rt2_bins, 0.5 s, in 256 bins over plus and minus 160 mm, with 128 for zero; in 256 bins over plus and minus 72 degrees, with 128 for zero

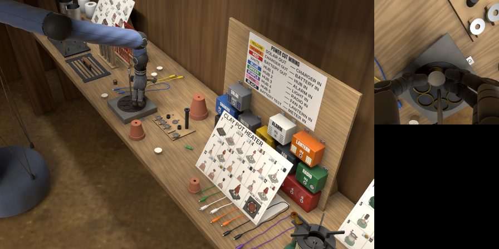R 676 -747 52, -5 4 -100, -68 -73 0, 33, tips 0 -29 158, 15 26 161, -15 26 161. Base. Camera -227 -2440 1439, 45 63 -63, 82 -57 1

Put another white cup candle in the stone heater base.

0 128 128 132 128 128 128 179 128 126 127 128 131 128 128 131 128 128 128 128
